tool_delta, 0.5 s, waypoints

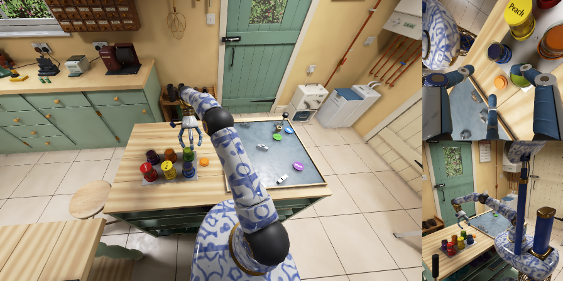R -99 592 466, 7 78 -62, -17 62 76, 74, tips 0 -45 146, 39 23 147, -39 23 146. Base. Head -4 50. Camera 742, 0 77 64, 100 0 0

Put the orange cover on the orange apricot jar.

R471489504523550543501i500500500m500500500 B500500500
